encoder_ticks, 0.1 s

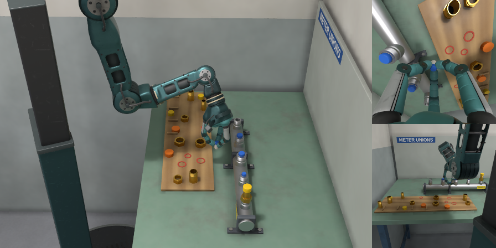R joints 12 3 106 -35 -88 -123, 405 -131 929, 0 0 -100, -28 96 0, 9, tips 0 -14 152, 10 6 152, -11 6 152. Torso joints 811. Base. Camera -158 -1288 1960, 29 75 -60, 93 -36 0
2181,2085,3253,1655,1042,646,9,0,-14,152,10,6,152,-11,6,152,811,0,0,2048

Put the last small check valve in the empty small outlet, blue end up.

2123,2137,3238,1674,1038,586,0,0,-2,145,-5,-2,142,4,-3,143,811,0,0,2048
